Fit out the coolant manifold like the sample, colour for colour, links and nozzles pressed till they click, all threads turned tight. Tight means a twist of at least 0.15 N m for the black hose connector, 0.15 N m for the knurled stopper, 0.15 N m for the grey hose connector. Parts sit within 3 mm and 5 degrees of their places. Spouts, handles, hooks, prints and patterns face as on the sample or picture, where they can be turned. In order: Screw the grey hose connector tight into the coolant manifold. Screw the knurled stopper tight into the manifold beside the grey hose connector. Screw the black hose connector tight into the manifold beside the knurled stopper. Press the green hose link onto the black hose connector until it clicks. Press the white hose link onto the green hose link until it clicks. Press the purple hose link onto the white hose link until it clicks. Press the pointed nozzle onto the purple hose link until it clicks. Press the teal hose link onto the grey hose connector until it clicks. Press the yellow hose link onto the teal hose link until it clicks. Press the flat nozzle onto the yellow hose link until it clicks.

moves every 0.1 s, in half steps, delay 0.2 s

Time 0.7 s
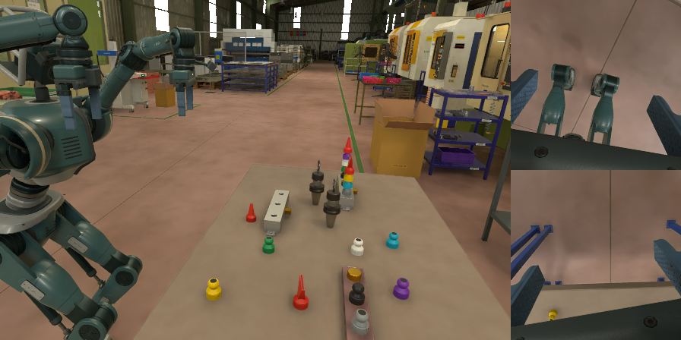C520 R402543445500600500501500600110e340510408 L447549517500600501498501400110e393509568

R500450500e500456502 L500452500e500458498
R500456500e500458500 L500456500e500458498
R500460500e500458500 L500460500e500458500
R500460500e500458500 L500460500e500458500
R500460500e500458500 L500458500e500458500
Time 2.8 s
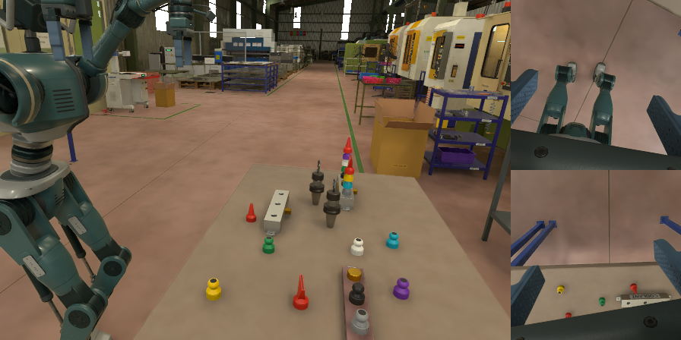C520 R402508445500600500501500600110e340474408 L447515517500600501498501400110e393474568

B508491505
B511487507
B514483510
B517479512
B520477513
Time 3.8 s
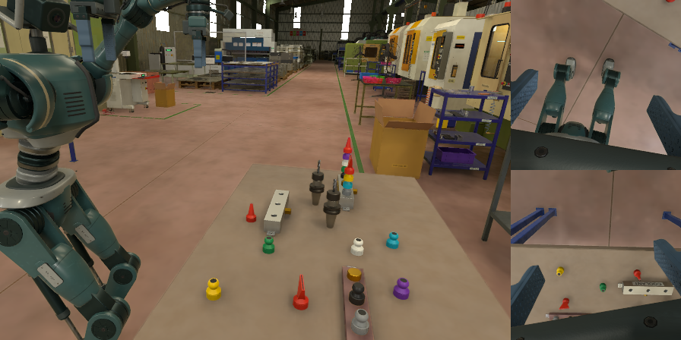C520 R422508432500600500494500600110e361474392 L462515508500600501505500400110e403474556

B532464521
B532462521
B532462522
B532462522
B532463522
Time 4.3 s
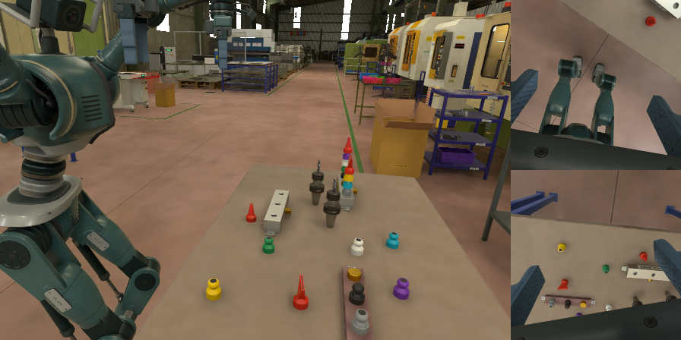C520 R446508420500600500486500599110e387474376 L479515499500600501513501401110e417473542

B532463521
B532463521
B530465520
B528467519
B527468518
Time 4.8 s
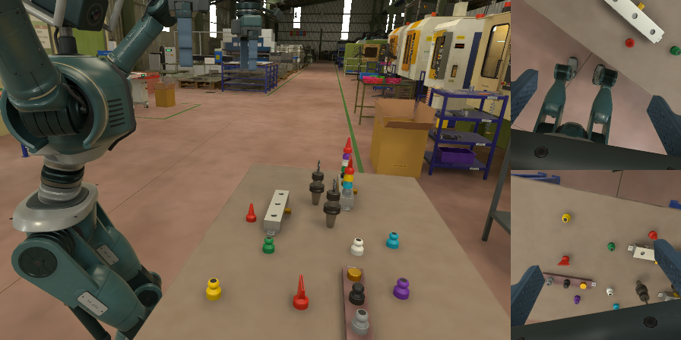C520 R471508410500600501478500598110e416474361 L498515491500600501521501402110e432474529

B525470517
B522474516
B520477514
B517480512
B515483510
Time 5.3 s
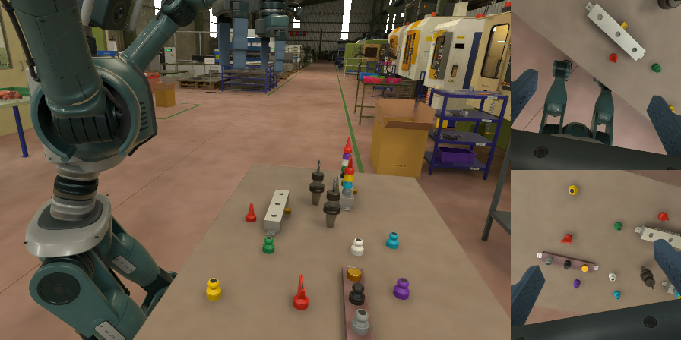C520 R491508403500600501472499596110e441474350 L513515486500600501527501404110e445474519

B512486508
B508490505
B505494503
hold
hold
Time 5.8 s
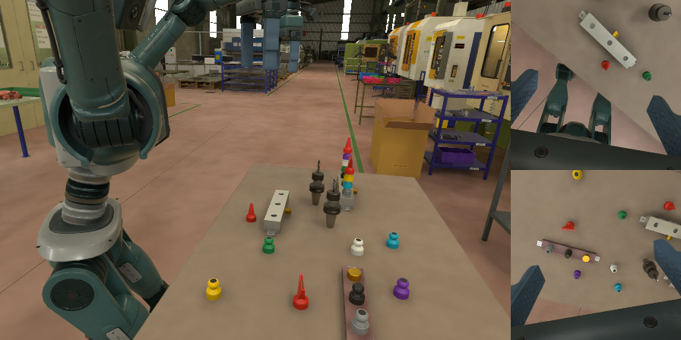C520 R501508400500600501469499595110e454474346 L520515484500600501530501405110e452474515

hold
hold
hold
hold
hold
R496516486500504500460 L482500507
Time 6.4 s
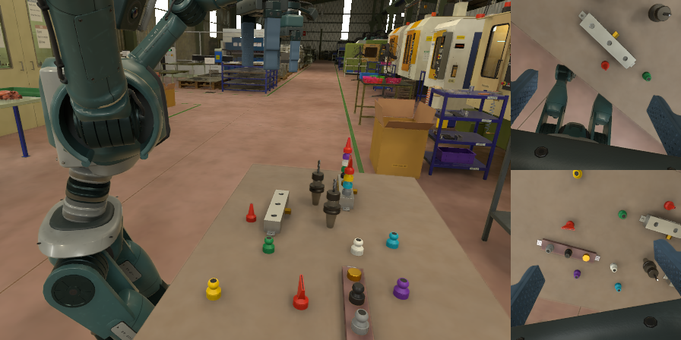C520 R501508400500600501469500595110e454474345 L520515484500600501530501405110e453474515

R495536468500510500460 L462500517
R492558446500516500460 L435498528
R488574432500522500460 L417500538
R486582428500524500460 L407500543e426484582
R488582428500526500467e476582441 L405500543e428494580
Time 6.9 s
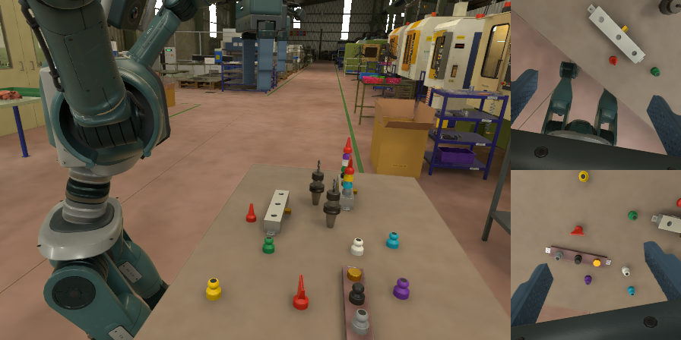C520 R500518392500600500477500597088e453480339 L510515489500600501530501405110e446470521

R488580428498526500500e465576451 L409500541e436508578
R488576430498524500500e461576459 L411500540
R488574434498524502500e441540478 L415500540e438516562
R488572434498524502500e420502496 L419500538e446526565
R486574432498524500500e418494504 L429500534e454528555
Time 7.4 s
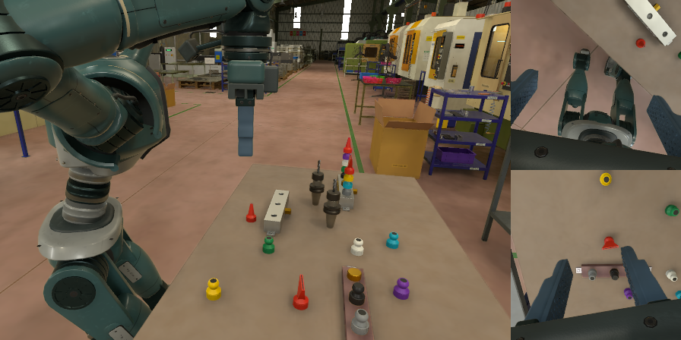C520 R497539373501600501500499600050e446503323 L486515500501600501530500405110e426469543

R488578430500526500500e428498506 L443500528e459520537
R494578432500526500500 L464500515
R502572440498526500500
R517566456498526500500
R535562471498528500500 L502500500
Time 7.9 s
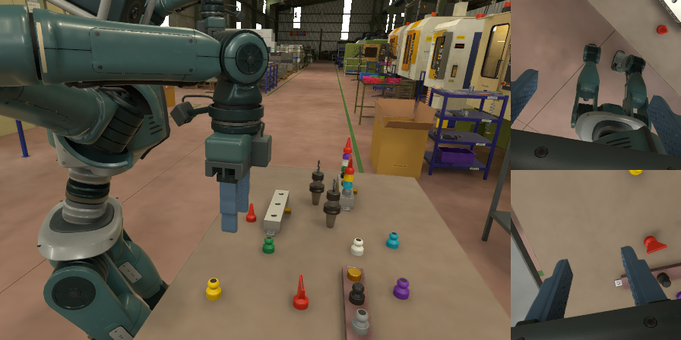C520 R495560355500600501524499597050e427503323 L471515507501600501531500405110e414474555

R552558485498528500500
R570552500498526500500
R586548514500526500500
R593546523500526500500
R597546525498526498500
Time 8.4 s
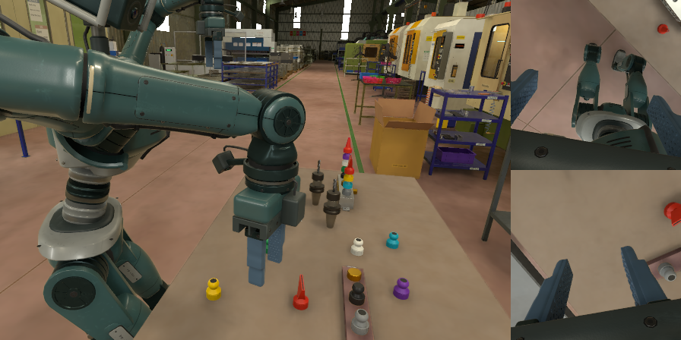C520 R509576351500600500547500588050e438506321 L471515507500600501531501405110e414474555

R599546527498526498500
R599544527500526498500
R599544527500524498500e591610535
R587538524498520500500e579588542
R567528520498512500500
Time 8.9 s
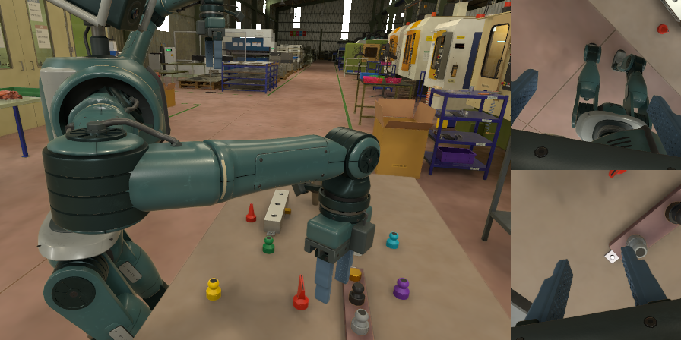C520 R535588358500600501568500573050e465531322 L471515507500600501531501405110e414474555

R542514511498506498500
R518504505
R504500500
hold
hold
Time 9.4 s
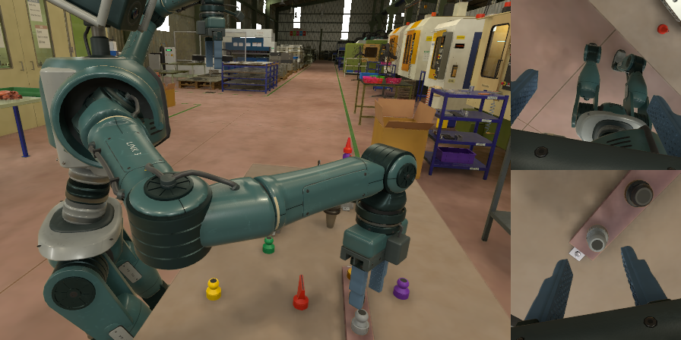C520 R548594361500600500574500567050e479545330 L471515507500600501531501405110e414474555

R500520502
R500544504
R500564504
R500568502
R500556500
R498538500500500500460
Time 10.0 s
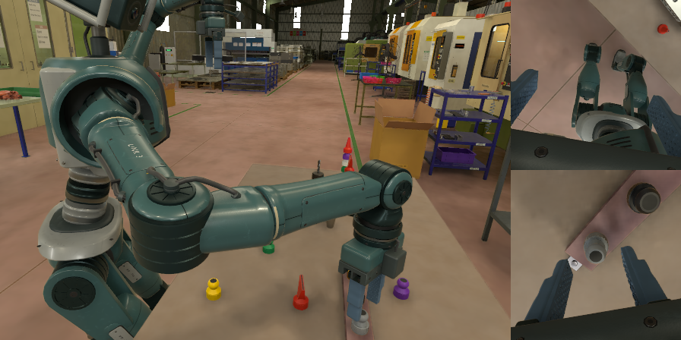C520 R548602362500600500574500567050e479547331 L471515507500600501531501405110e414474555

R500516500500500500460
R500502500500500500460
hold
hold
R500500500500500500460
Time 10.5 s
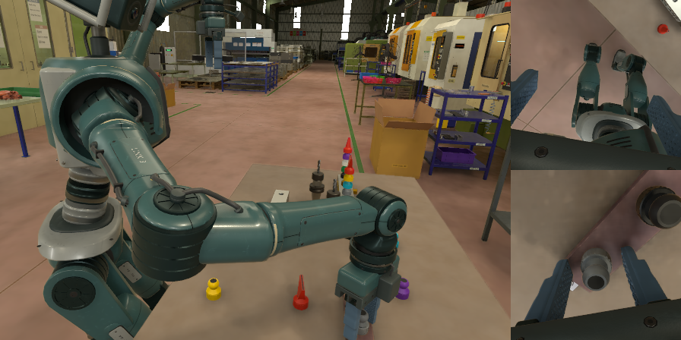C520 R548611362500600500574500567050e479549331 L471515507500600501531501405110e414474555

R500500500500500500466
hold
hold
R500484500
R500466502500498500500
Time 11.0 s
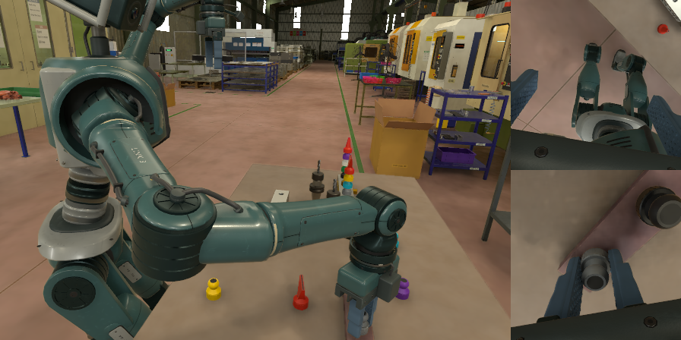C520 R548611362500600500574500567026e479549331 L471515507500600501531501405110e414474555

R498452510500484500500
R491450526500470500500
R483458552502456500500
R476468577502444502500
R469480593500438502500
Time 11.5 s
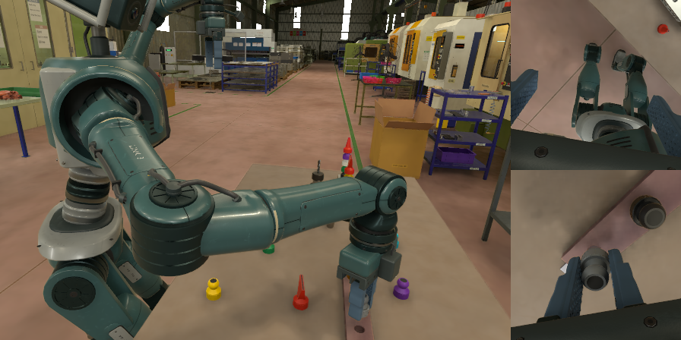C520 R547602364500600500566500575026e479547331 L471515507500600501531501405110e414474555

R467488597500440500500
R467492599500440500500
R467492599502440502500
R467494601502440502500
R467494601500440502500
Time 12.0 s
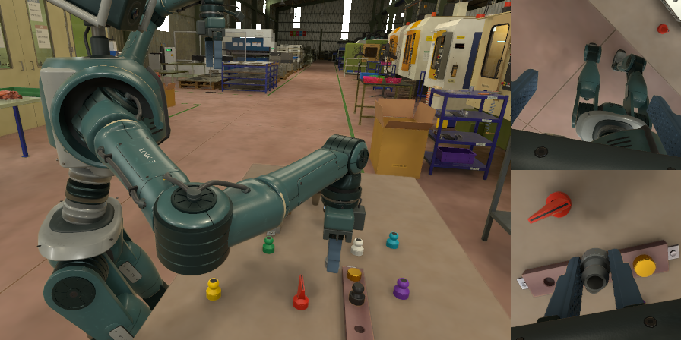C520 R539596388501600500516500599026e485551336 L471515507500600501531501405110e414474555

R465492599500440500500
R465492599502440500500e544504557
R467494599502440500500e546488557
R467492599502440500500e548476559
R467492599500440502500e548478567
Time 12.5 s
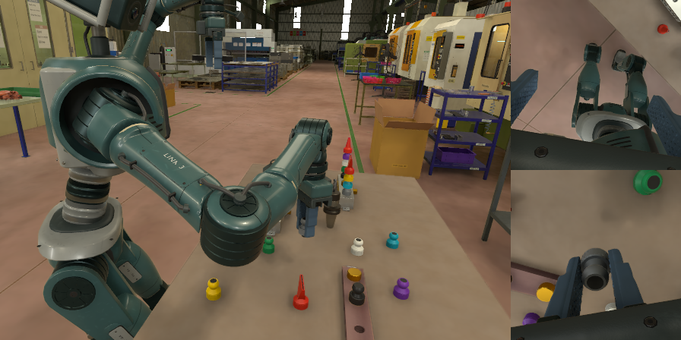C520 R529594415500600500460500592026e496556350 L471515507500600501531501405110e414474555

R467492597500440502500e544478571
R467494597502440500500e540478579
R469494593502444500500e534476579
R476494573500458500500e526472567
R482494554500472500500
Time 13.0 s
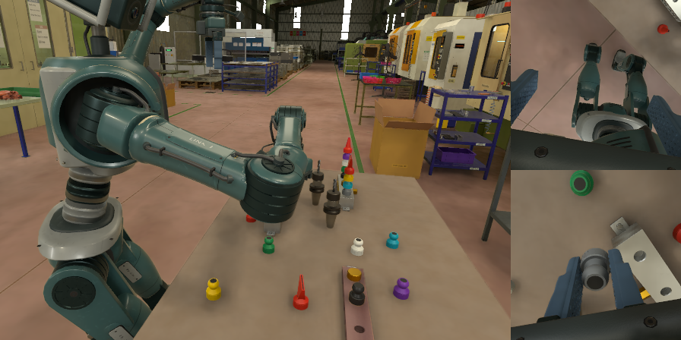C520 R520592442500600500417500555026e509550369 L471515507500600501531501405110e414474555

R491498526
R498500508502496500500
R500500500 L500500500
hold
R500504500500500500504
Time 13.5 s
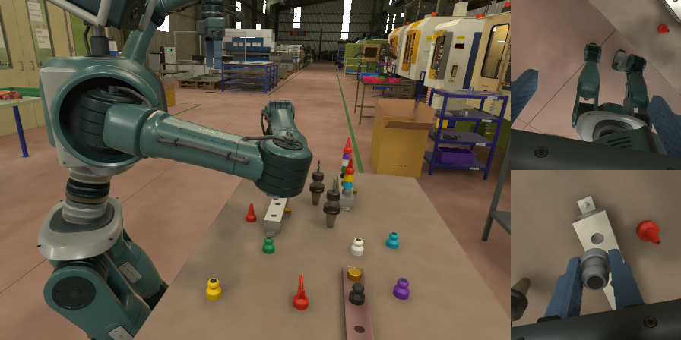C520 R516591454500600500406500535026e512546380 L471515507500600501531501405110e414474555

R498520498500498500500
R496540498500496500500
R496548498500494500500
R498546498500492500500
R500538498500494500500
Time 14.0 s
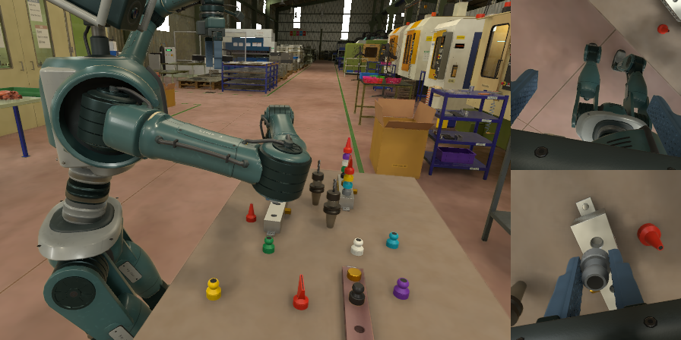C520 R516595454500600500406500533026e512549379 L471515507500600501531501405110e414474555

R500528500500502500500
R500514500500542500500
R500506500498586500500
R500506500498608500500
R500506500498612500500
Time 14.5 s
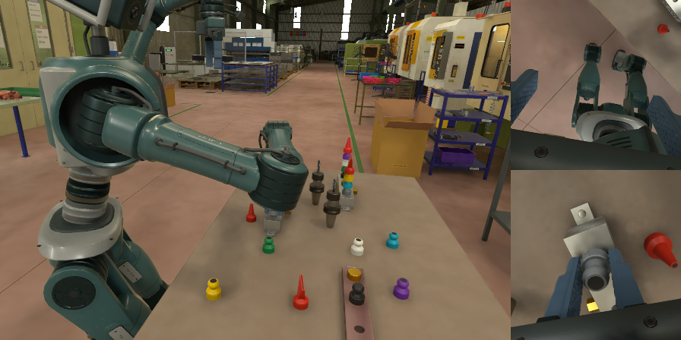C520 R516604454501600501409500541026e511552378 L471515507500600501531501405110e414474555

R500506500498612500500
R500506500498612500500
R500506500498614500500
R500506500498614500500
R500506500498614500500
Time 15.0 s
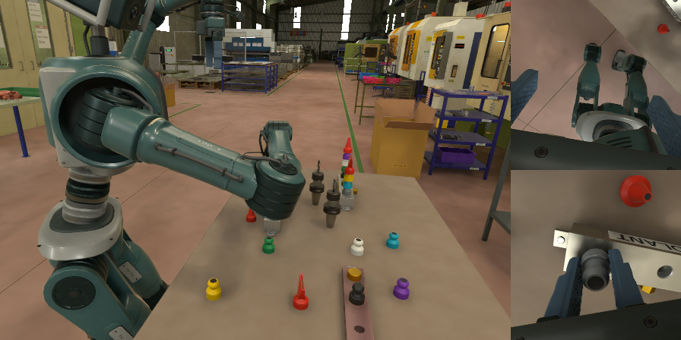C520 R516604454500600500487500599026e510556379 L471515507500600501531501405110e414474555

R500506500498612500500
R500506500498612500500e490526506
R500506500498614500500
R500506500498612500500e498506500
R500506500498612500500
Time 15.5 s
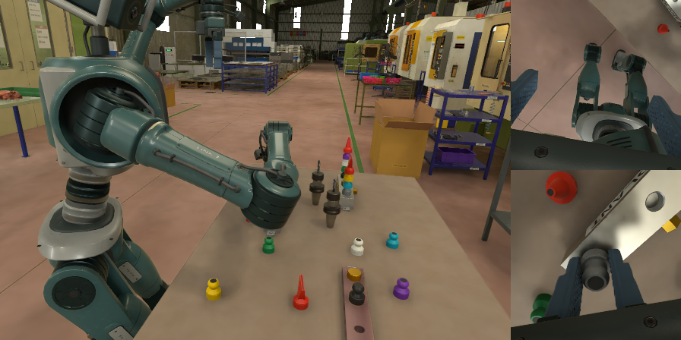C520 R516604454500600501579500561026e508561380 L471515507500600501531501405110e414474555

R500506500498612500500e502498500
R500506500498614500500e502496500
R500506500498614500500
R500506498498614500500e498504502
R500504498498614500500e500500500
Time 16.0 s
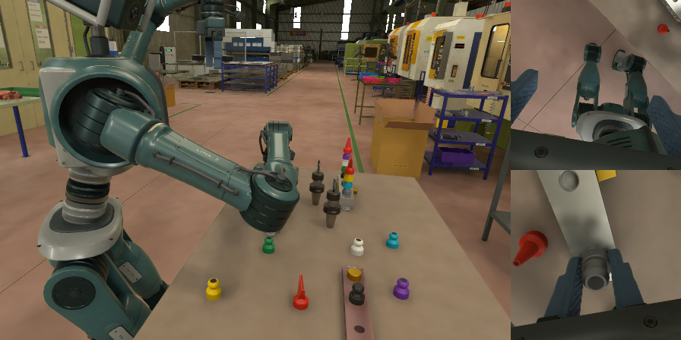C520 R516604454500600501593500463026e508562380 L471515507500600501531501405110e414474555

R500502498498614500500e502498502
R500500498498612500500e504492502
R500500500498612500500
R500498500498612500500e502496504
R500496500498612500500e504490502
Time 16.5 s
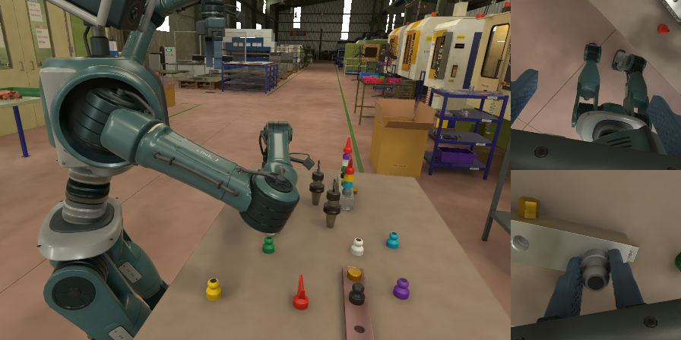C520 R516604454500600501514501401026e508562379 L471515507500600501531501405110e414474555

R500494500498612500500
R500492500498612500500
R498492500498612500500
R498490500498604500500
R498490500498566500500
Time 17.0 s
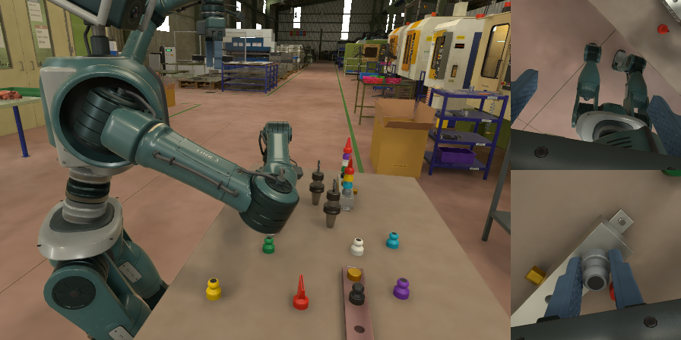C520 R516604454500600501422501438026e507563380 L471515507500600501531501405110e414474555

R498490500498524500500
hold
hold
R500490500498454502510
R500492500498406502500
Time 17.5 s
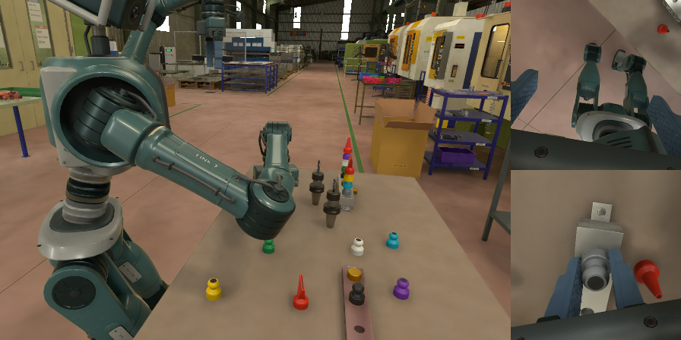C520 R516604454500600501401501484026e506566381 L471515507500600501531501405110e414474555

R500500498498390502500
R500510498500388502500
R500508498500388502500
R500504500500388500500
R500502500500388500500
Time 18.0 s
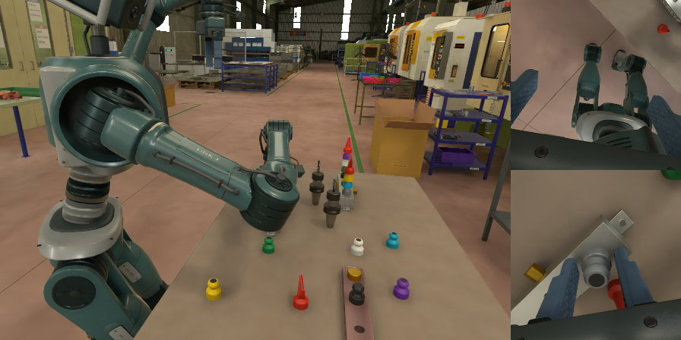C520 R516603454500600500439500421036e508562380 L471515507500600501531501405110e414474555

R500502500500390502500
R500502498500390502500
R502500500500388500500
R500500500500388500500
R500498500502390502500
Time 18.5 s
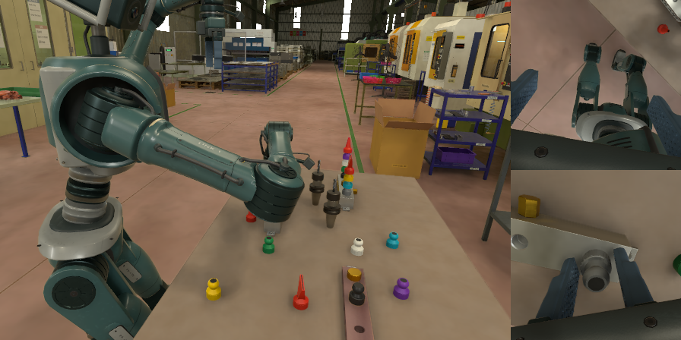C520 R516604454500600500537500407036e509557379 L471515507500600501531501405110e414474555

R500500498500388502500
R500500500500388500500
R500500502500388502500
R500500500500388502500
R500500500502388502500
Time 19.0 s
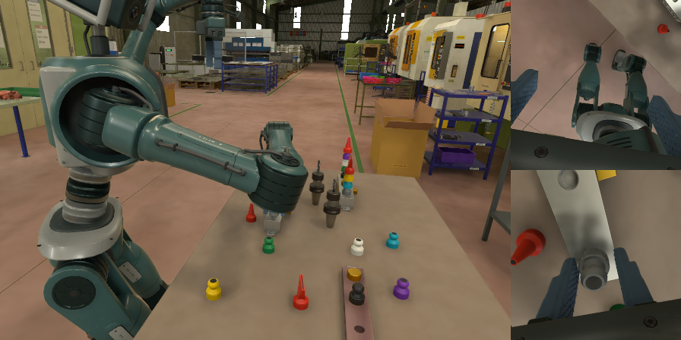C520 R516604454500600500599500485036e511553379 L471515507500600501531501405110e414474555

R500500498502388502500
R500500498500390500500
R500500500500390500500
R500500502500388500500
R502498500500388502500
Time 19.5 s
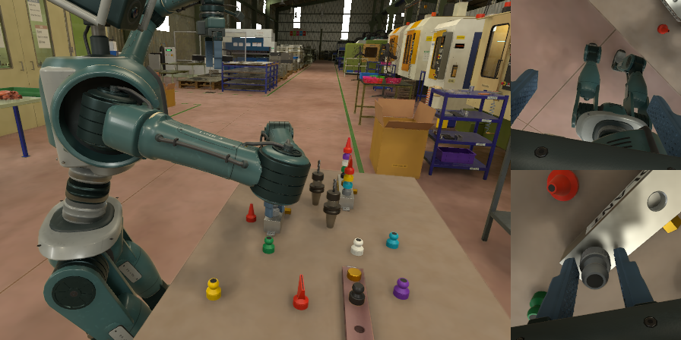C520 R516604454500600500562500578036e512549378 L471515507500600501531501405110e414474555

R500500500500388502500
R500500500500388502500
R500500500500388500500
R500500500500390500494
R500500500500390502500
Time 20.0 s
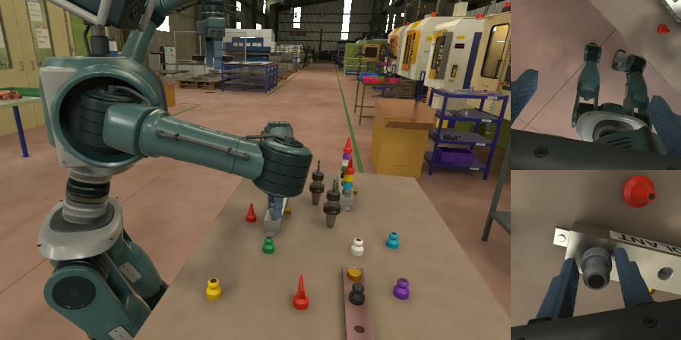C520 R516604454500600500463500593036e512546379 L471515507500600501531501405110e414474555

R500500500500404502494
R500500498500480500494
R502500498500564498494
R502500498500606498500
R502500498500614498494
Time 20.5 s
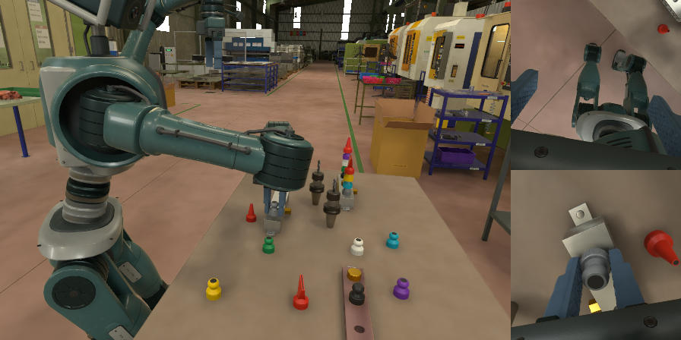C520 R516604454500600500409500542027e513544379 L471515507500600501531501405110e414474555

R502500498498612498500
R502500498498612498500e500502500
R502500498498612498500
R502500498498612498500
R502500498498612498500
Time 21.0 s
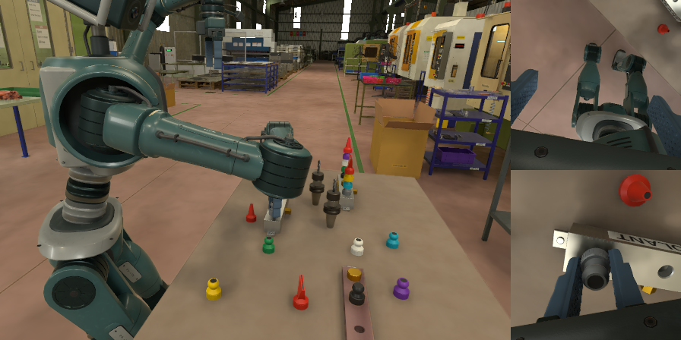C520 R516604454499600501487499599027e512547379 L471515507500600501531501405110e414474555

R502500498498612498500
R502500498496612498500
R502500500496612500500
R502500500498612500500
R502500500498612500500
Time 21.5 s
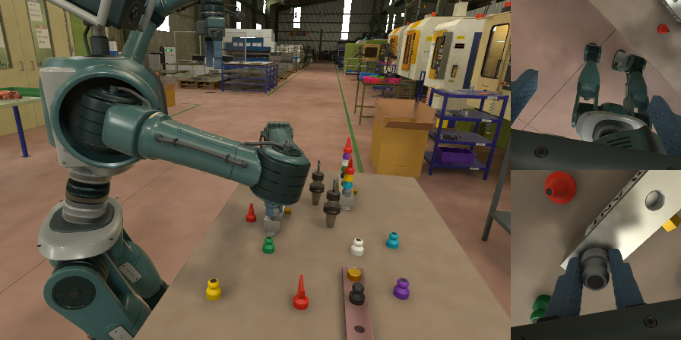C520 R516604454500600501579500561027e511550378 L471515507500600501531501405110e414474555

R502500500498612500500
R502500500498612500500
R502500500498612500500
R502500500498610500500
R502500500498610500500
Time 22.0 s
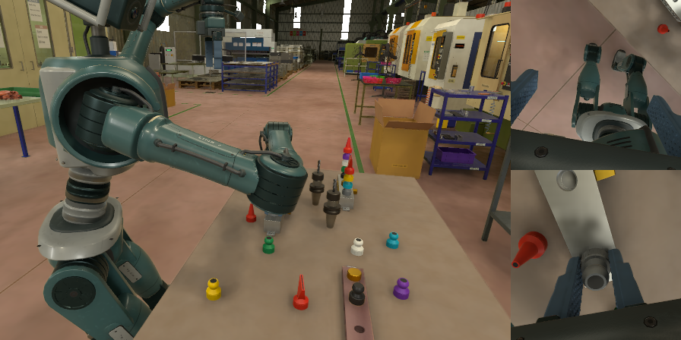C520 R516604454500600501592500462027e510554378 L471515507500600501531501405110e414474555

R502500500498612500500
R502500500498612500500
R502500500498612500500
R502500500498612500500
R502500500498612500500
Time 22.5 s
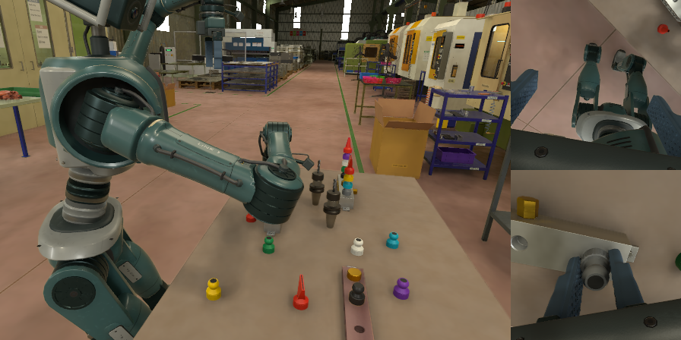C520 R515604454500600501514501401027e509558379 L471515507500600501531501405110e414474555

R502500500498612500500
R502500498498612500500
R502500498498612500500
R502500498498604500500e496512506
R502500498498566500500
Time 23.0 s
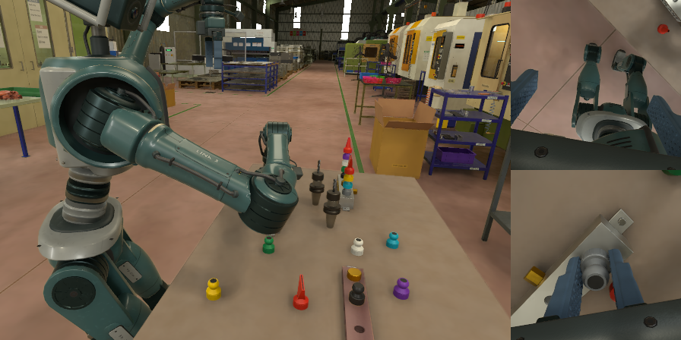C520 R516604454500600501421501438027e507564380 L471515507500600501531501405110e414474555

hold
hold
hold
R502500498500454500510
R502500498500408502500
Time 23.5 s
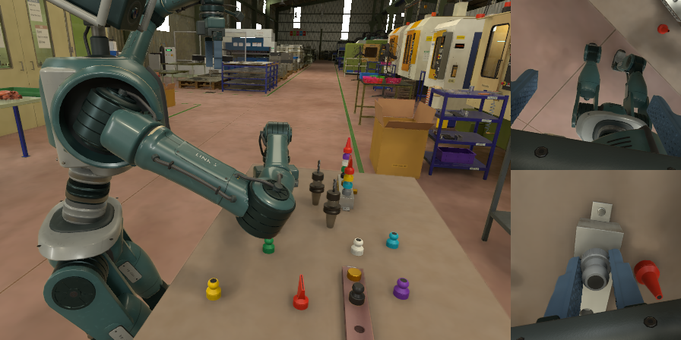C520 R516604454500600500401500484027e506566381 L471515507500600501531501405110e414474555

R502500498498388502500
R500500502500386500500
R498500502500388500500
R498498500500388500500
R500500500500388502500
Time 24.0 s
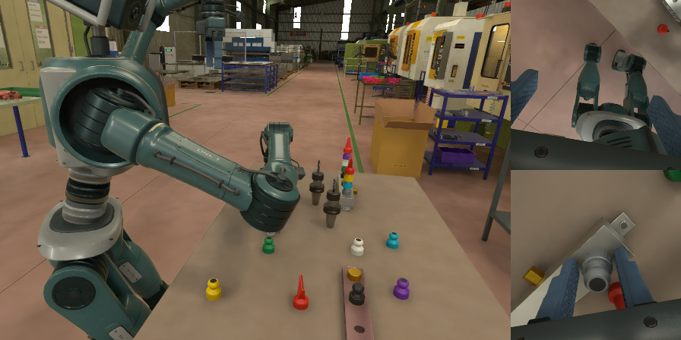C520 R516604454500600500439500421037e508561380 L471515507500600501531501405110e414474555

R500500500500390502500
R500500500500388500500
R500500498500388500500
R500500500500388502500
R500500500500388502500
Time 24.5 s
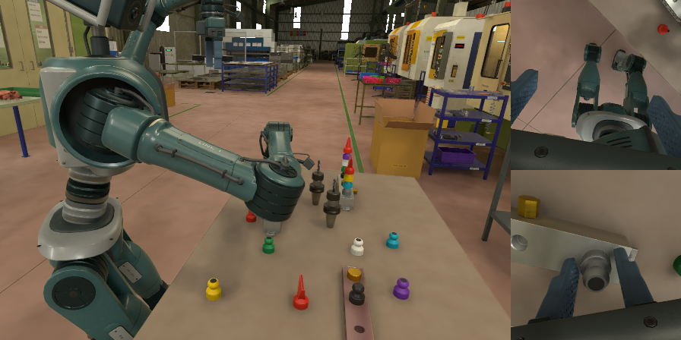C520 R516604454500600500538500407037e510557379 L471515507500600501531501405110e414474555

R500500500502388502500
R500500500502390502500
R500500500500388500500
R502498500500388500500
R500500500500388502500
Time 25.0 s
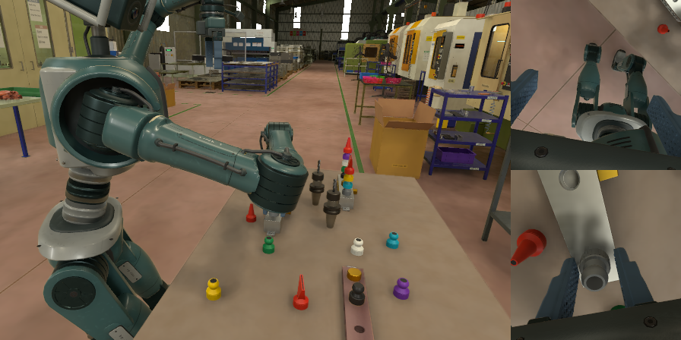C520 R516604454500600500599500486037e511552379 L471515507500600501531501405110e414474555

R500500500500388502500
R500500500500388500500
R500500500500390500500
R500500500500390502500
R500500498500388502500
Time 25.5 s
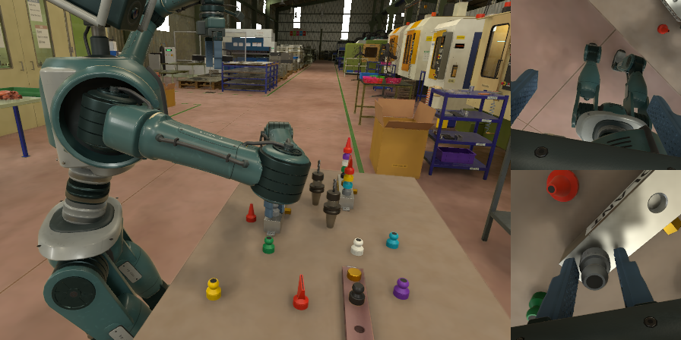C520 R516604454500600500562500579037e512549379 L471515507500600501531501405110e414474555

R500500500502388502500
R502498500502388502500
R502500500500388500500
R500500500500388500494
R498500500500388500500
